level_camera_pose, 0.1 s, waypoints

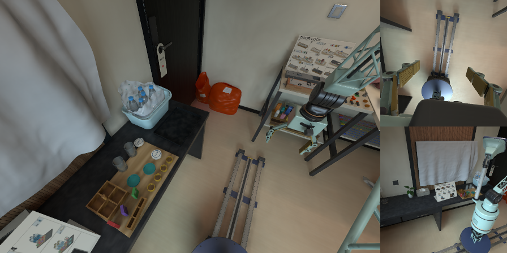R 510 683 448, 0 100 0, 90 0 -44, 156. Base. Camera 820, 0 76 65, 100 0 0
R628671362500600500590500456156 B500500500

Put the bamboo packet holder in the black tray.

R614671360500600500595500468150
